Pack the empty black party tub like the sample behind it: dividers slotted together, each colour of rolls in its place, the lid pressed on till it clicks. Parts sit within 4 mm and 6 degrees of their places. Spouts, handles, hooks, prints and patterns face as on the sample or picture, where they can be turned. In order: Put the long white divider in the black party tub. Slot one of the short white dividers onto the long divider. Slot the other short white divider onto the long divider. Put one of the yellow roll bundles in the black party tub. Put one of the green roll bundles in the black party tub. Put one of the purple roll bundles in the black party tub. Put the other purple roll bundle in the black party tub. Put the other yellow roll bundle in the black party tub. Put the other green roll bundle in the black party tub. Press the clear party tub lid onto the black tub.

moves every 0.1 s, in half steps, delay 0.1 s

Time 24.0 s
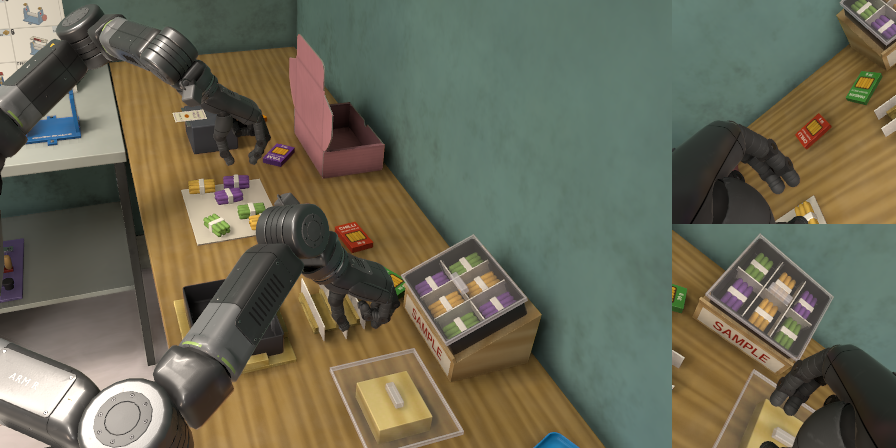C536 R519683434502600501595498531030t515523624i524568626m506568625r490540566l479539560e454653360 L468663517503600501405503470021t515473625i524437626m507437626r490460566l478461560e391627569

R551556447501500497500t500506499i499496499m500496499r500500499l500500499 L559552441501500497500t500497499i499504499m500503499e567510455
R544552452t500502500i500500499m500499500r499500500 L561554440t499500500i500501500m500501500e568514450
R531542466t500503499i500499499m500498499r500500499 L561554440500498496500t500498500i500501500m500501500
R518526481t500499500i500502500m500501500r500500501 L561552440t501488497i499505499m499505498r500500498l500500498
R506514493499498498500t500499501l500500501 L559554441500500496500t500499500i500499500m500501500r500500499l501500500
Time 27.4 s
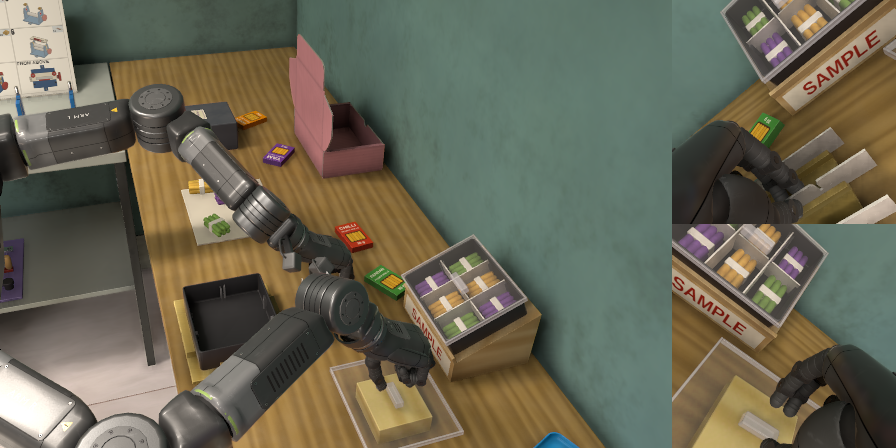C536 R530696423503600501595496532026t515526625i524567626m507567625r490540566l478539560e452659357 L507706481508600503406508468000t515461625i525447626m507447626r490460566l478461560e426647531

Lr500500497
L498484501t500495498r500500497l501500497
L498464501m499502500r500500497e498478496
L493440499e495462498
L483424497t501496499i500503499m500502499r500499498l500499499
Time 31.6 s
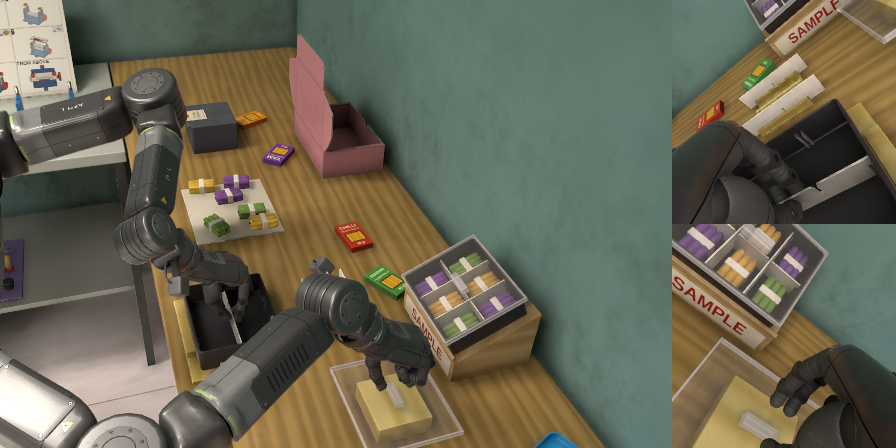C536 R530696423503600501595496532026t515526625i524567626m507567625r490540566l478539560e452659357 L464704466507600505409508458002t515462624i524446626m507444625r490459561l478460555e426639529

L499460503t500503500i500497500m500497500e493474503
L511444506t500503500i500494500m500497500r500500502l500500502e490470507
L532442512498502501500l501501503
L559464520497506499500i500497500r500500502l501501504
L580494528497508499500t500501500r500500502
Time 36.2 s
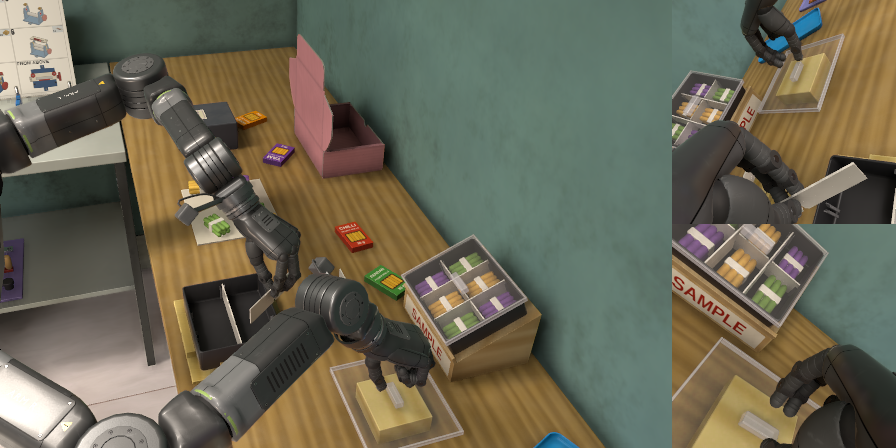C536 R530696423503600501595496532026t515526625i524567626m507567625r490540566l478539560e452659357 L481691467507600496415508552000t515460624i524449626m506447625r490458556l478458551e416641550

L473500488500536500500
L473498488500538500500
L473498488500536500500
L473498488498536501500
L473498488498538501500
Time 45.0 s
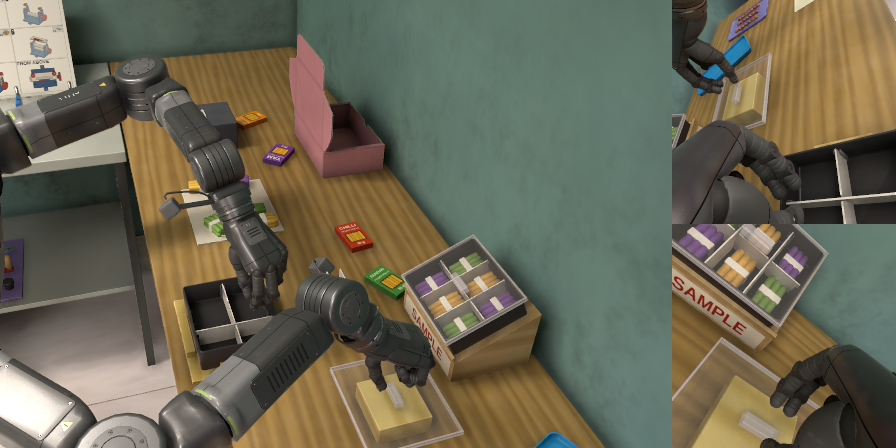C536 R530696423503600501595496532026t515526625i524567626m507567625r490540566l478539560e452659357 L476693465500600502428499569011t515466624i524440626m506440625r490460566l478461559e417641548

L540502522498462496500
L542500521500464496500e506486484
L541500523500464496500
L541500523498464496500
L541502523498464496500
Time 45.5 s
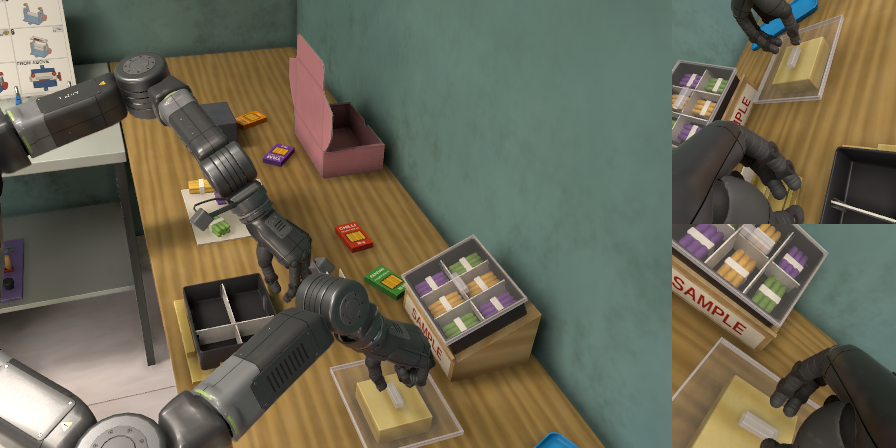C536 R530696423503600501595496532026t515526625i524567626m507567625r490540566l478539560e452659357 L488694471502600502409502540011t515466624i524440626m506440625r490460566l478461559e419638544

L540502522498464496500
L540502522498464496500
L540502522500464496500
L541502523500464496500e513498470
L541500523498462496500e515498465
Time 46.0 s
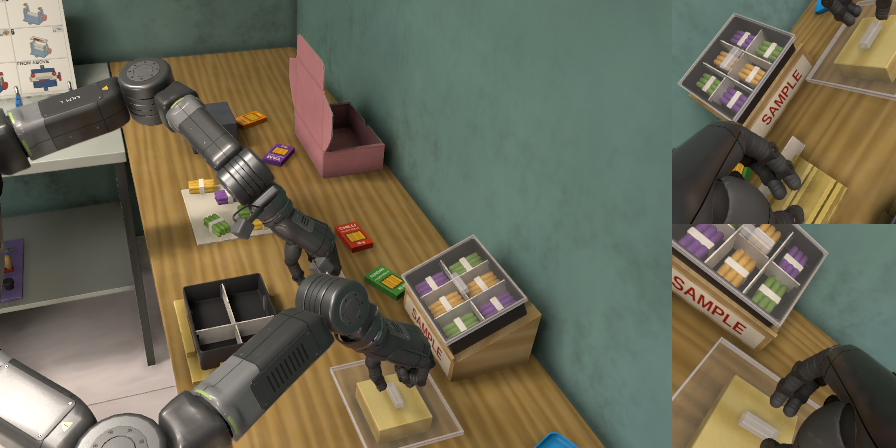C536 R530696423503600501595496532026t515526625i524567626m507567625r490540566l478539560e452659357 L500695476505600502400505508011t515466624i524440626m506440625r490460566l478461559e422639537

L540498522498464496500
L540502522498464496500
L540504522498466496500
L538506521500470496500
L530514517501478497500
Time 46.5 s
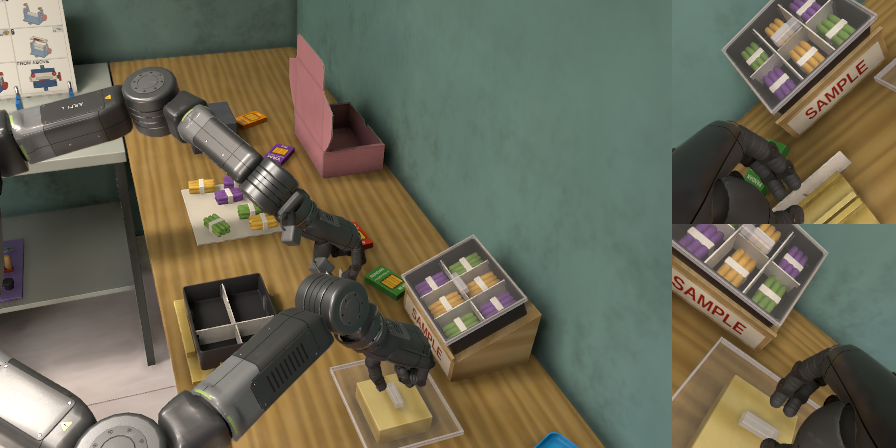C536 R530696423503600501595496532026t515526625i524567626m507567625r490540566l478539560e452659357 L512696482507600502403507475011t515466624i524440626m506440625r490460566l478461559e426641528

L521522513500488500500
L510516509
hold
L496498502
hold
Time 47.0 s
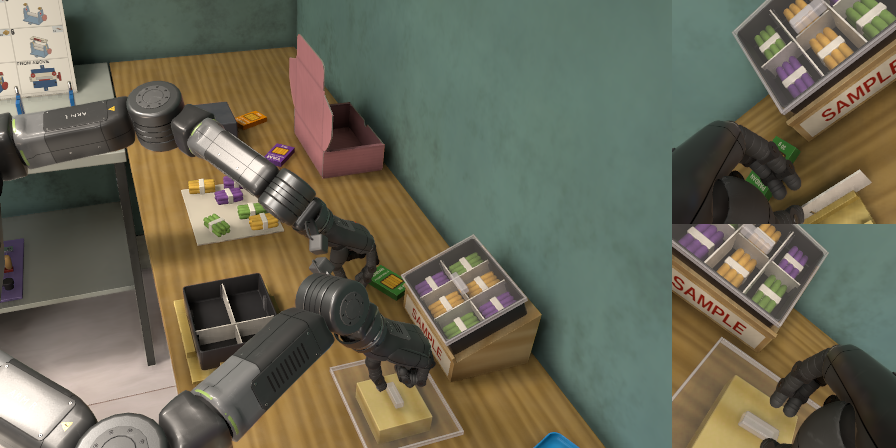C536 R530696423503600501595496532026t515526625i524567626m507567625r490540566l478539560e452659357 L516700484507600502406507468011t515466624i524440626m506440625r490460566l478461559e427644525

L496500502
L498510501
L497522503499500498500
L496528502e503510497
L497524503t500498500i500504500m500502500
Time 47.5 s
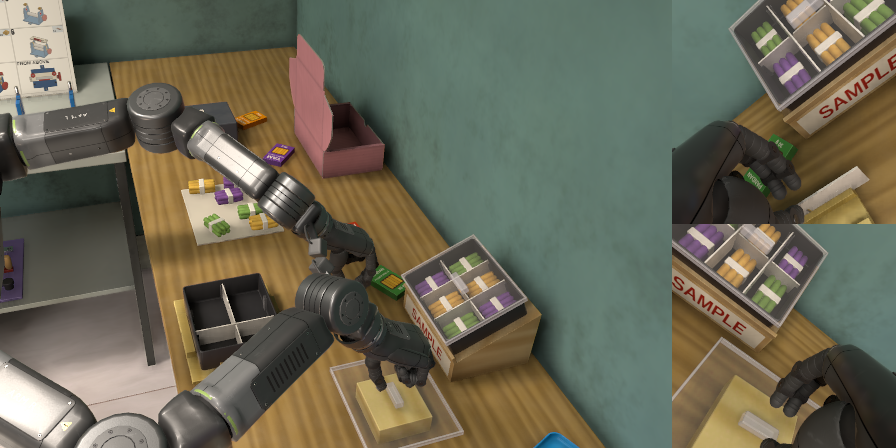C536 R530696423503600501595496532026t515526625i524567626m507567625r490540566l478539560e452659357 L516703484507600502406508468011t515466624i524440626m506440625r490460566l478461559e428645526

L497512499t500496500i500506500m500504500
L498506501t500496500i500506499m500504500
Lt500496500i500506499m500505500
Lt500496500i500504500m500505500
Lt500499500i500502500m500505500
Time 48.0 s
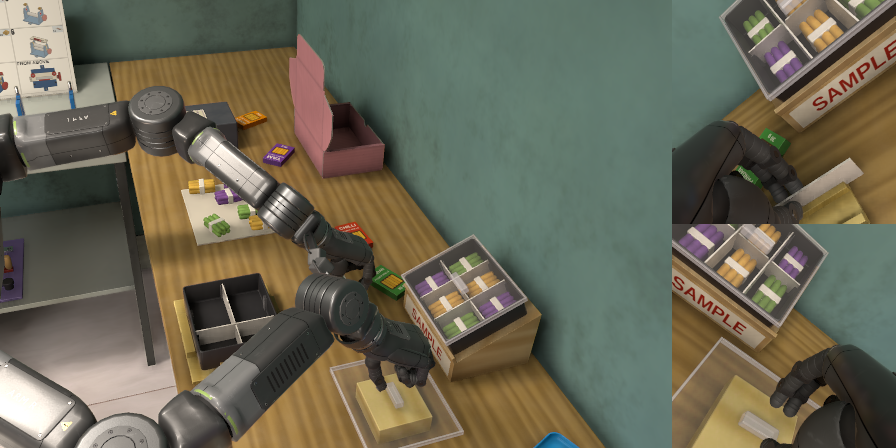C536 R530696423503600501595496532026t515526625i524567626m507567625r490540566l478539560e452659357 L516706484508600502406508468001t515462624i524447625m506445625r490460566l478461559e428646525

Lt500498499i499501499m500500499
L496494502t501493497i498503498m500501498r500500498l501499499
L496476502t501488496i498504498m499502498r500500497l501500497
L496454502500502500500i499505498m499504498r500500497l501500497
L491430500502506499500t501491497r500500497l501500497
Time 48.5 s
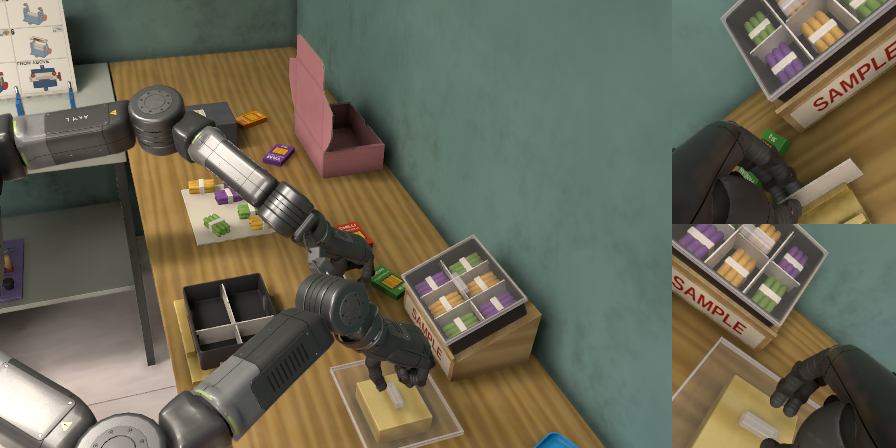C536 R530696423503600501595496532026t515526625i524567626m507567625r490540566l478539560e452659357 L516703484508600502406508468000t515460624i523447625m506446624r490460564l479461557e427644526

L481420497500512500500r500500497
L470444496500522500500r500500497l500500498
L460476494500532500500r500500497l500500498e482482543
L456494494500536500500e480492548
L456498494500536500500r500499497l500499498e479496547
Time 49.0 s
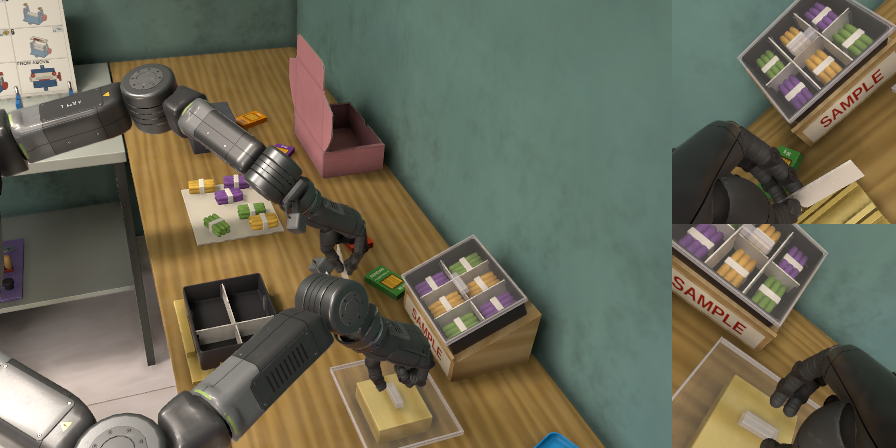C536 R530696423503600501595496532026t515526625i524567626m507567625r490540566l478539560e452659357 L509691482508600501401508487000t515460624i524448625m506446624r490460559l479461554e423637535

L455498492498538501500
L454498490498538501500
L455498492500536500500r500499499l500499499
L455498492500536500500
L455498492498536501500
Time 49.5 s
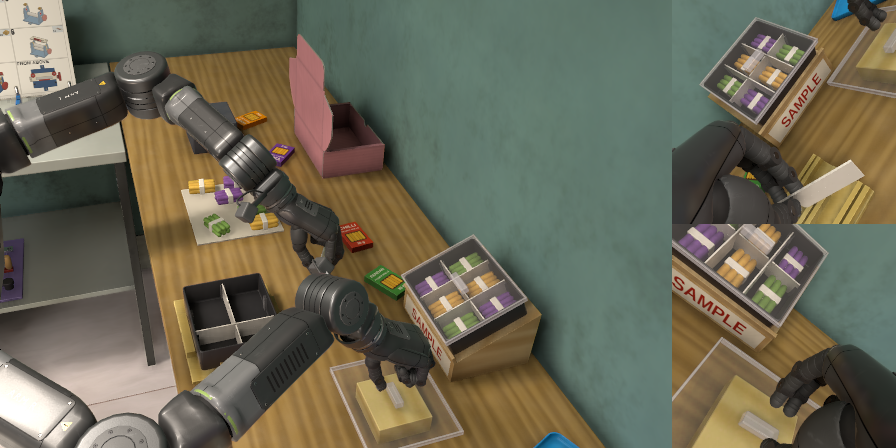C536 R530696423503600501595496532026t515526625i524567626m507567625r490540566l478539560e452659357 L498691480508600499402509520000t515460624i524448625m506446624r490459557l478459552e417638547

L455498492498536501500i498505498r499499499l500499499
L456498494500536500500e482506528
L456498494500538500500e483506525
L455496492500538500500
L455500492498536501500
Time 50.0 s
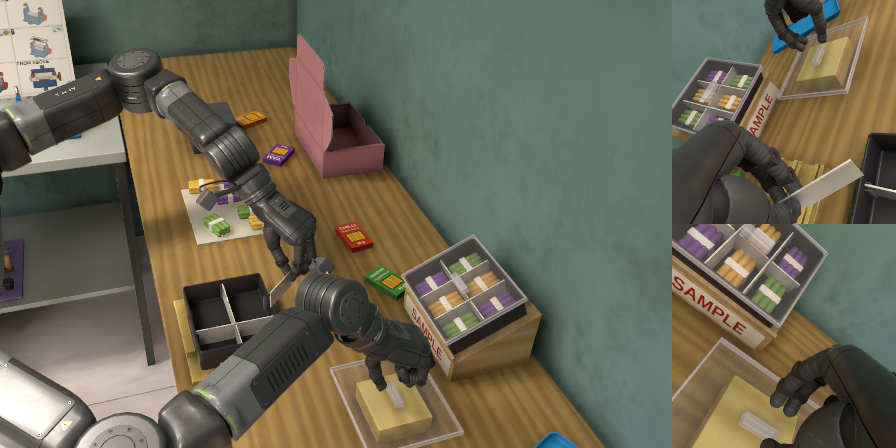C536 R530696423503600501595496532026t515526625i524567626m507567625r490540566l478539560e452659357 L486691478507600496415509552000t515460624i523447625m506447624r490458556l478458551e412640555

L455498492498536501500
L455498492500538500500
L455498492500538500500
L455498492500536500500
L455500492500536500500
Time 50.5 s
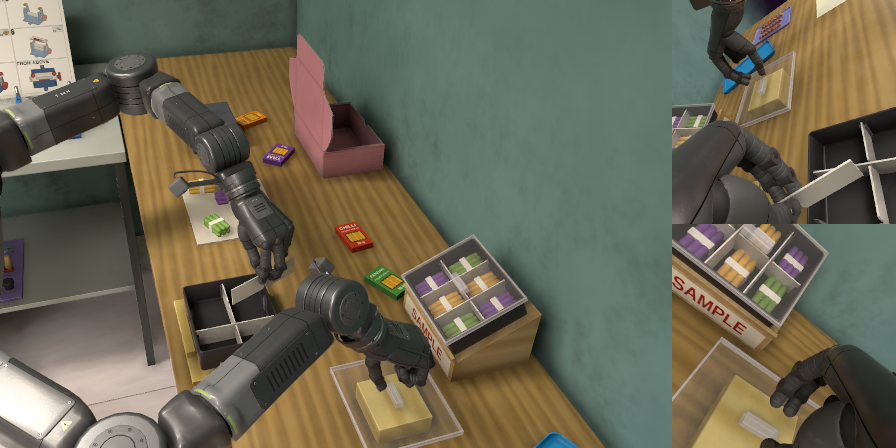C536 R530696423503600501595496532026t515526625i524567626m507567625r490540566l478539560e452659357 L475691475506600493437509577000t515460624i523447625m506447624r490458556l478458551e409646560

L455498492500536500500e495516509
L457498493500536500500e498514505
L462500493500534500500e499516503
L467510495498524501500
L474518496498512501500
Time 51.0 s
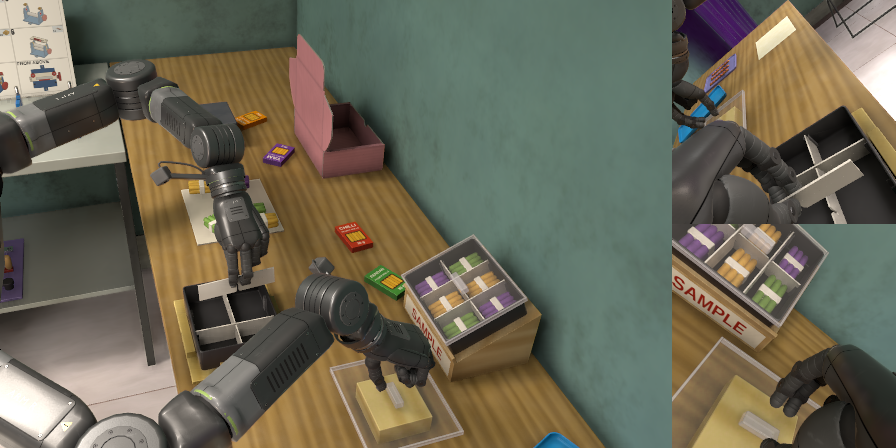C536 R530695423503600501595496532026t515526625i524567626m507567625r490540566l478539560e452659357 L464691473504600492464509593000t515460624i523447625m506447624r490458556l478458551e408650561

L487516499501506502500
L496504500
L498498501500500500500
hold
Lt500492497i499506498m500503499r500499500
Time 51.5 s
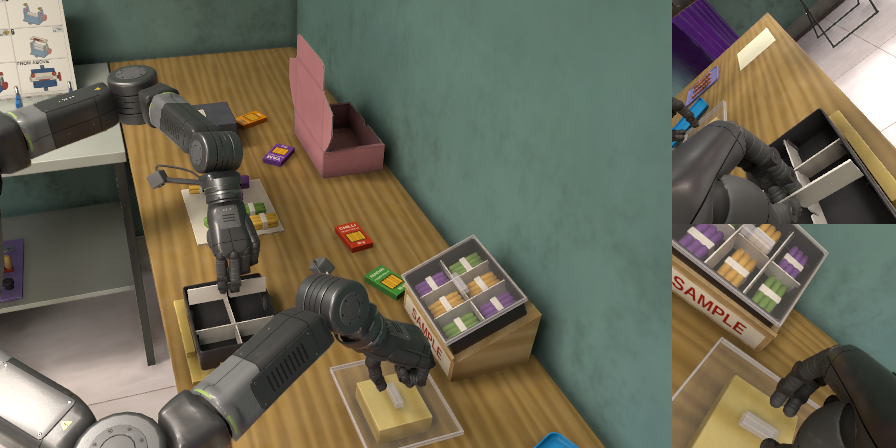C536 R530696423503600501595496532026t515526625i524567626m507567625r490540566l478539560e452659357 L462694472503600492468509594000t515460624i523447625m506447624r490458556l478458551e408651562

L498504501499496503500
L499510503499494503500
L499516503
L498520501
L496522502
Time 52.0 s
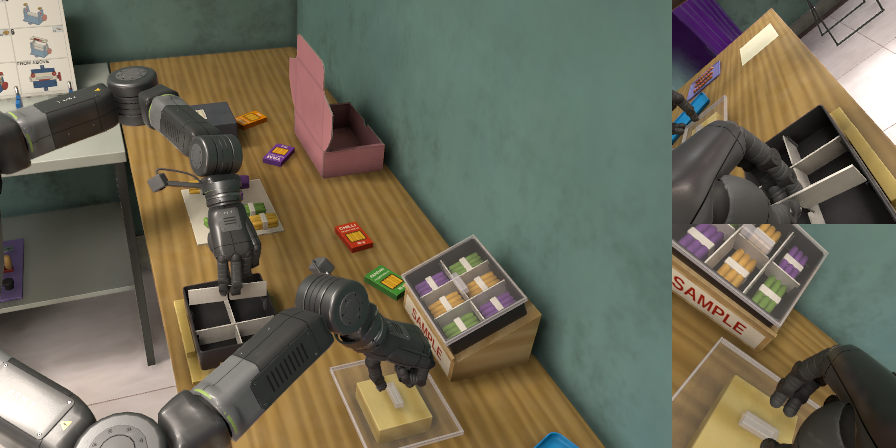C536 R530696423503600501595496532026t515526625i524567626m507567625r490540566l478539560e452659357 L462697473502600491465509593000t514460624i523448625m506446625r490457556l478458551e408653562

L496518502
L496512502
hold
L498502501
hold
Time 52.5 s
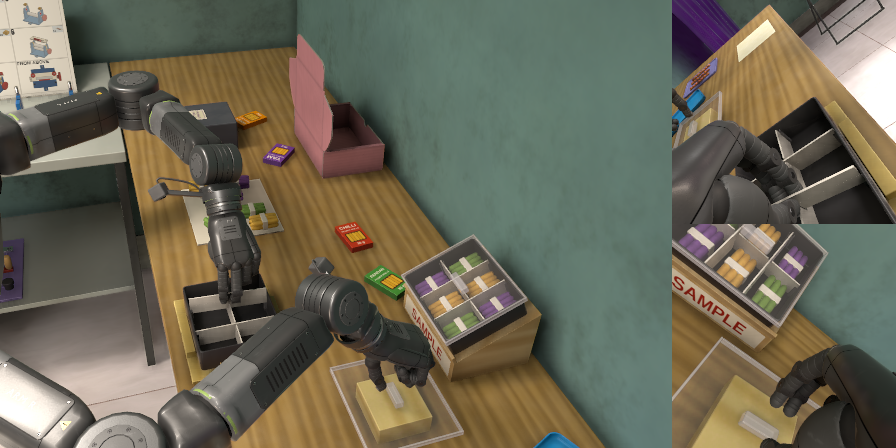C536 R530696423503600501595496532026t515526625i524567626m507567625r490540566l478539560e452659357 L462700472502600491465509593000t514460624i523448625m506446625r490457556l478458551e408654562

L498498501
L496484502
L496468502
L498466501500496500500e500476500
L498476501501492502500
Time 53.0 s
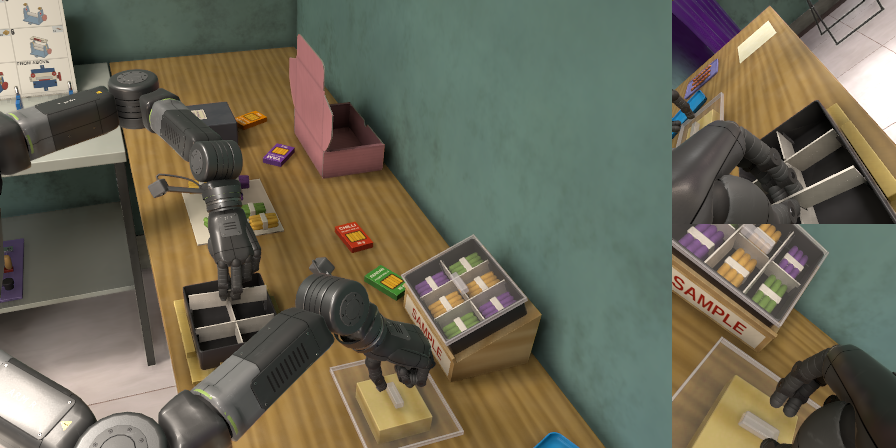C536 R530696423503600501595496532026t515526625i524567626m507567625r490540566l478539560e452659357 L462696472502600491465509593000t514460624i523448625m506446625r490457556l478458551e408652562

L498488501501488502500
L496494502499488503500
Lm500505497
L498498501500498500500
L498498501
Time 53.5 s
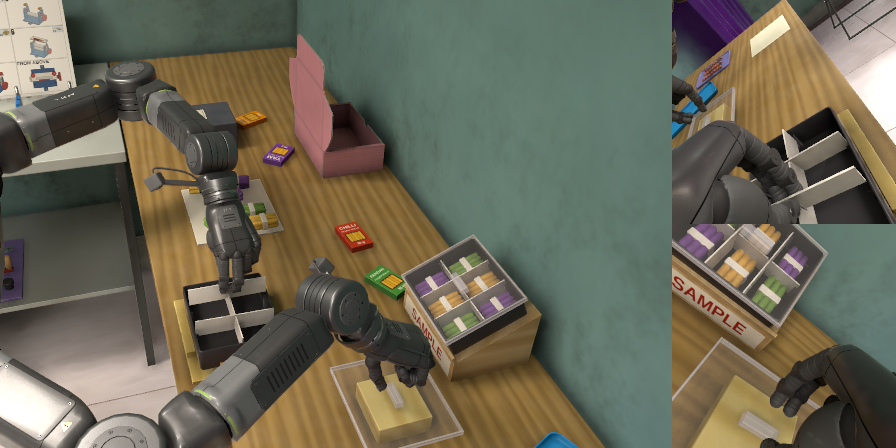C536 R530696423503600501595496532026t515526625i524567626m507567625r490540566l478539560e452659357 L462694473500600491458508590000t514460624i523448625m506446625r490457556l478458551e408649562

hold
hold
L498504501500502500500
L499510503
L497516503501502502500
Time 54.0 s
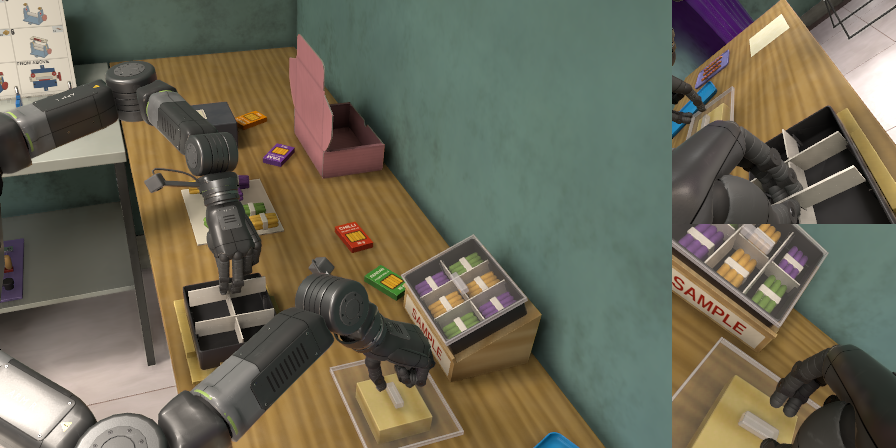C536 R530696423503600501595496532026t515526625i524567626m507567625r490540566l478539560e452659357 L462696473500600492458508591000t514460624i523448625m506447624r490457556l478458551e408650562

L496518502
L498520501
L498516501
L496510502
Lt502491497m500504498
